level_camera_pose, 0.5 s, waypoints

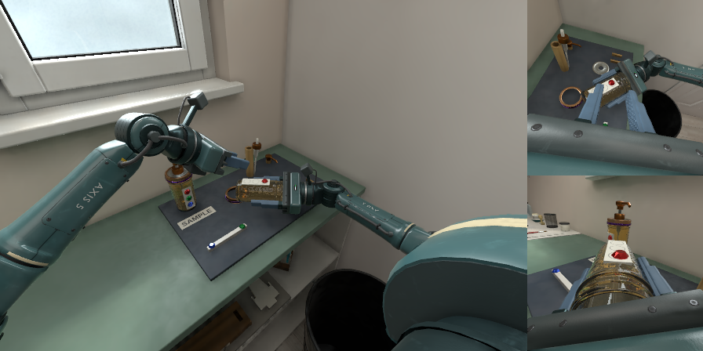R -19 412 492, -100 2 8, 7 -29 95, 65. L -59 272 434, 60 57 55, 67 1 -74, 34. Base. Head -31 36. Camera 501, 0 59 81, 100 0 0
R495603373400502508507471595065 L485568359560557555567501426034 B500500500 E500500

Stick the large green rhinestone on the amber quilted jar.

R495603373400502508507471595058 L482610353561558554566500425034
